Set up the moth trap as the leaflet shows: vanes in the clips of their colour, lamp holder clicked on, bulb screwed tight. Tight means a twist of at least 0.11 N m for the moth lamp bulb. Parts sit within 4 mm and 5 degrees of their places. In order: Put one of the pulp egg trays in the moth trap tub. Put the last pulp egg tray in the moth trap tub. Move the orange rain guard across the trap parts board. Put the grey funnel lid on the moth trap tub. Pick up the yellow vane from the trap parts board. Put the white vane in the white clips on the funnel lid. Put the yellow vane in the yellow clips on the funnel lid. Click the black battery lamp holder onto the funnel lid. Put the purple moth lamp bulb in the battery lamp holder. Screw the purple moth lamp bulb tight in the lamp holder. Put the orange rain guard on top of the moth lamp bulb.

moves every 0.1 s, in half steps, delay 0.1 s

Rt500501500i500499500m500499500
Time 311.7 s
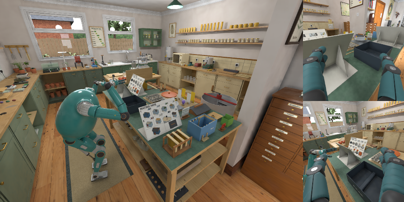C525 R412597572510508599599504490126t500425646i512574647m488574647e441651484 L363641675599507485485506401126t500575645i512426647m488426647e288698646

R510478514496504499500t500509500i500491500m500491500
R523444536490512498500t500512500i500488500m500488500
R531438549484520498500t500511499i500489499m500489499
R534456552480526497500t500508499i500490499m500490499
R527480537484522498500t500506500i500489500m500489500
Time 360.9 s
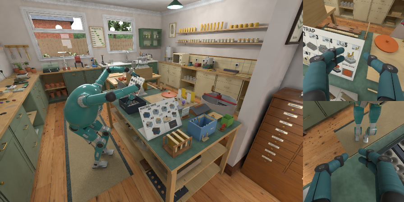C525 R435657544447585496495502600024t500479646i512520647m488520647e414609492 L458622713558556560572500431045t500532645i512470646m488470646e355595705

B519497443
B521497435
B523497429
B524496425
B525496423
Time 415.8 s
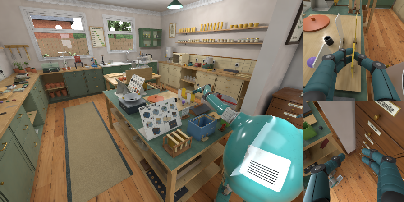C525 R794639452497576565600501504040t500471646i512528647m488528647e811608341 L645658645451557566582504557000t500507645i512493646m488493646e647628536

L516442478500508500500
Re500500500 L524452463500516500500e428462485
L528458450500520500500
L539456433500524500500
L547456418500530500500
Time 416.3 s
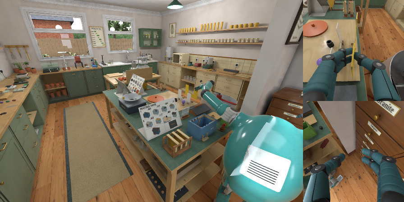C525 R794639452497576565600501504040t500471646i512528647m488528647e811608341 L651646636460557572588504547000t500507645i512493646m488494646e635620533

L550458411500532500500
L548460410500530500500
L548462410500530500500
L551464409498530500500
L549466406498530500500
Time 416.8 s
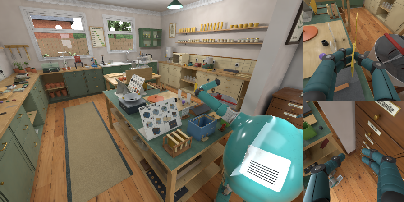C525 R794639452497576565600501504040t500471646i512528647m488528647e811608341 L666634610484556581598504517000t500507645i512493646m488494646e614613522

L547468406500530500500
L547470406500530500500
L547472406498528500500
L545474406498528500500
L545476404500530500500
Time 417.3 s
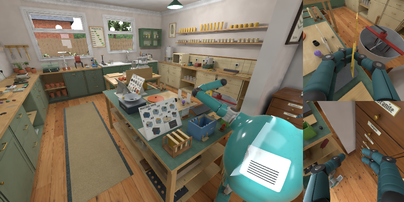C525 R794639452497576565600501504040t500471646i512528647m488528647e811608341 L679626584506557582599504490000t500507645i512493646m488494646e605609515

L546476402500530500500
L545476404498528500500
L545478406498528500500
L542480409500528500500
L534484426500522500500
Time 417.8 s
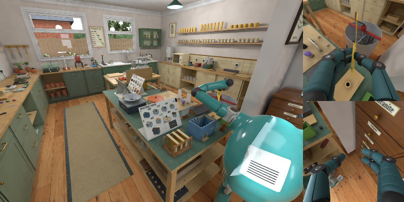C525 R794639452497576565600501504040t500471646i512528647m488528647e811608341 L691619558527556578593504464000t500507644i512493646m488494646e603608512

L524488449498516500500
L512496476
hold
hold
Lt500470480i500524486
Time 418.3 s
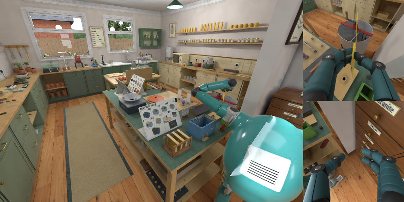C525 R794639452497576565600501504040t500471646i512528647m488528647e811608341 L694618551532557575591504458000t500507644i512493646m488494646e604607513

R500492500 L500492500502500498500
R500478498e496480497 L500476500e497480495
R498462498502500498500e495460495 L498458498e495460493
R498448498e495450495 L497446495502500498500e497450493
R498444498e496452499 L499444496e500454498
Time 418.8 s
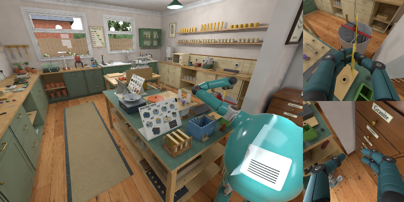C525 R794630451498575566600500504040t500471646i512528647m488528647e810601341 L694609551533556576591503458000t500507645i512493646m488494646e603600512

R498448498500500498500e496456499 L498450498e500458498
R500460500e496458497 L498460500e498462498
R500464500e496460497 L498460498502500498500e498464498
R500464498e495460495 L500462498e498466498
R498464498e497464495 L500462500e500468500
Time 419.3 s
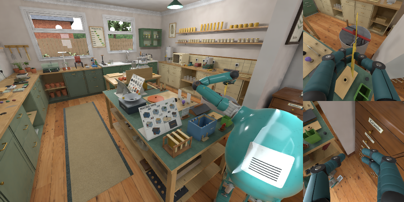C525 R793618451498575566600499504040t500471646i512528647m488528647e809589340 L693597550534555577591503458000t500507645i512493646m488494646e603590511

R498464500e496464497 L500466500e500468500
R500468500e496466497 L500466500e502470500
R502472500e498472500 L502470500e506478503
R504482503e501482504 L504482503498500502500e507484505
R505498505497500504500e503492507 L505500507e510496504
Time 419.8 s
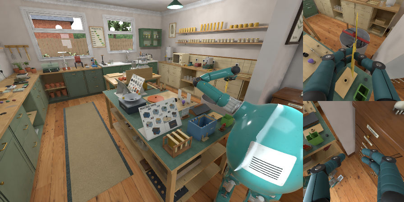C525 R793610451498575566600499504040t500471646i512528647m488528647e808581340 L693589551533555576591503458000t500507645i512493646m488494646e604583512

R505510505e503504509 L505510507498500502500
R502512502498500502500e505510509 L503512505
L500496500
hold
hold
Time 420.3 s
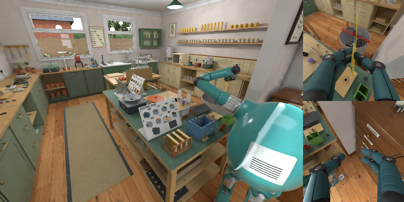C525 R794611452497576565600501504040t500471646i512528647m488528647e809582341 L694591552533557575591504458000t500507645i512493646m488494646e605584512

B497500503
B490501510
B481502522
B471503534
B461503545
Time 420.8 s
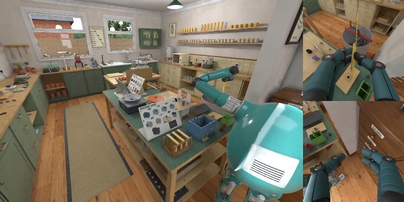C525 R786611453493576565599501510040t500471646i512528647m488528647e807582344 L680591547528557577593504464000t500507645i512493646m488494646e593583502

B453503554
B447504562
B441504568
B437503573
B434503577
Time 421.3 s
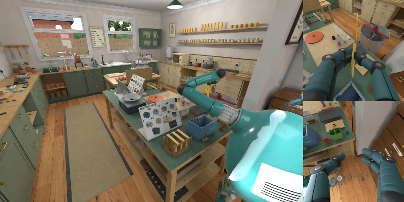C525 R750611453478576561594501533040t500471646i512528647m488528647e798582352 L625591519509557582599503487000t500507645i512493646m488494646e552583454

B433503578
B433503577
B435503575
B440503570
B445503565
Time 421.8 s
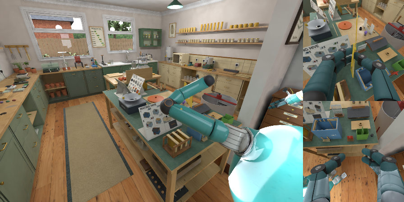C525 R710611441461576552581501559040t500471646i512528647m488528647e784582358 L572590468486556581599503515000t500507645i512493646m488494646e520583386

Li500525485m500525486 B451503558
B458503549
B467503539
B476503528
B486502517
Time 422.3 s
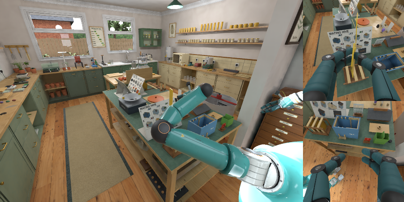C525 R689611428453576545570500572040t500471646i512528647m488528647e776582360 L548590432472556578595503532000t500507645i512493646m488494646e510583343

B495500507
B502498506
B505495513
B508491522
B510488531
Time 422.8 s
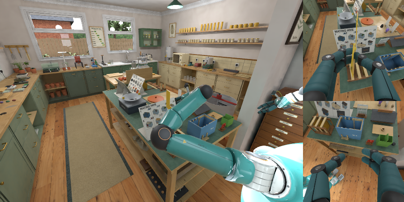C525 R685611432451576543566501575040t500471646i512528647m488528647e776582367 L544590429468557576593503537000t500507645i512493646m488494646e511583337

B512485539
B515482547
R500500502 B518480554
B521478560
B523475565
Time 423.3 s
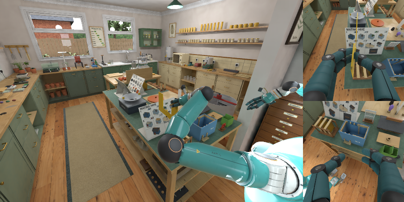C525 R672611447444576533551501586040t500471646i512528647m488528647e773582400 L534590418455556569585503553000t500507645i512493646m488494646e519583322

B524473570
B526472575
B527472578
B528471579
B529470581
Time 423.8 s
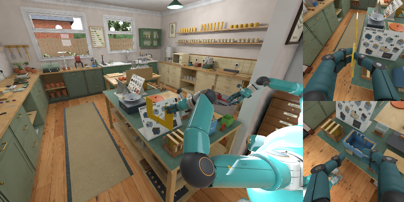C525 R647611466437576516525501597040t500471646i512528647m488528647e757582449 L523590399437556553566503575000t500507645i512493646m488494646e535583302

B529470582
B529470582
B528470580
B527471577
B526472575
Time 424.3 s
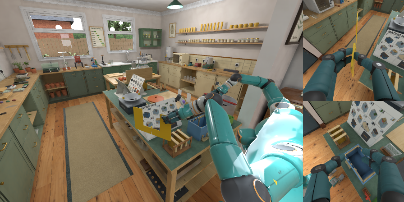C525 R615611477435576496494501600040t500471646i512528647m488528647e725582494 L517590376424556532541503591000t500507645i512493646m488494646e558583287

B524474571
B523476566
B521477560
B518479554
B516482548
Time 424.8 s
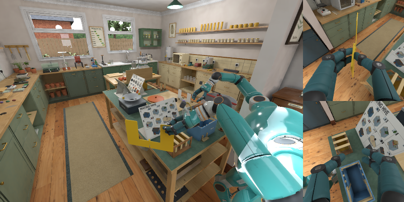C525 R589611479438576480470501596040t500471646i512528647m488528647e691582522 L518590357418557512517503598000t500507645i512493646m488494646e579583281

B513485540
B511488532
B508491523
B505494515
hold
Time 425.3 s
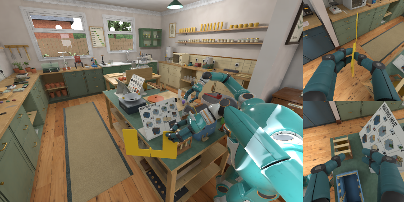C525 R576611477441576473460501592040t500471646i512528647m488528647e674582531 L519590348418557503506503600000t500507645i512493646m488494646e589583279

hold
hold
hold
hold
R512494528500510500500t500503500i500497500m500497500
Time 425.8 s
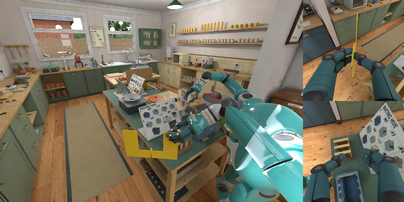C525 R576611477440576473460501592040t500471646i512528647m488528647e674582531 L520590348418557503506503600000t500507645i512493646m488494646e589583279

R523488558500520500500i500498500m500498500
R534484580500526498500t500508498i500494499m500494499
R538486595502530498500t500502500i500499500m500499500 Lt500471481i500526484m500525487
R537490601502532498500t500506499i500495499m500495499
R536494605500534498500t500499501i500499501m500499501
